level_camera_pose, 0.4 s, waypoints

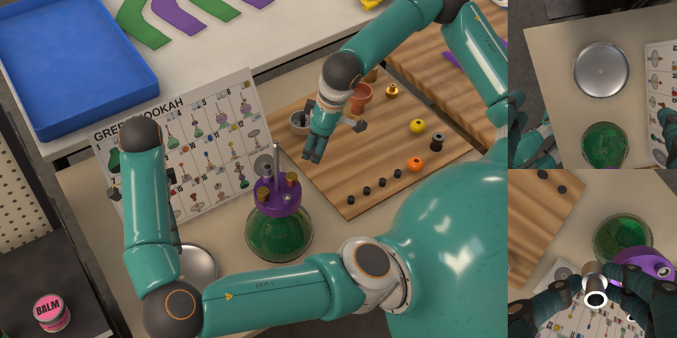R 79 977 878, -19 98 7, -32 1 -95, 17, tips 0 -17 145, 12 18 146, -12 16 146. L -228 958 691, -1 100 0, -31 0 95, 126, tips 0 75 145, 12 -74 147, -12 -74 147. Base. Camera 1231, -4 76 65, 100 5 0
R520744470481598507468501405017t500500500i500500500m500500500 L443739423499600500469500595126t500500500i500500500m500500500 B500500500

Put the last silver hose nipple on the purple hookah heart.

R509746449481598507466500406003t500514495i500489497m500488496 L443740423
